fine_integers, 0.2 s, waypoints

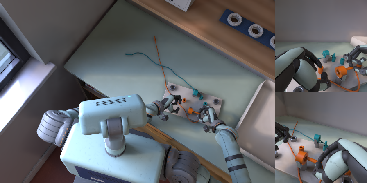R 357 -292 50, 6 65 -76, 100 -9 1, 0, tips 16 29 91, 16 44 92, 5 37 56. L 358 -201 72, 2 -76 -65, -100 5 -9, 8, tips 15 -25 90, 15 -54 92, 5 -37 62. Base. Camera -49 -103 1342, 32 8 -95, 27 -96 1
35653,-29220,5033,-18930,-17413,-7109,0,1564,2944,9059,1568,4443,9219,508,3719,5554,35807,-20059,7168,16520,-18048,8466,802,1472,-2466,9015,1461,-5379,9169,543,-3677,6178,0,0,0

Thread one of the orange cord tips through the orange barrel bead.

35381,-28257,5033,-18948,-17535,-6997,87,1622,3323,8890,1613,4077,8985,505,3731,5528,35597,-21158,6168,16522,-18041,8462,775,1451,-2432,9006,1521,-5323,9165,541,-3685,6197,0,0,-2
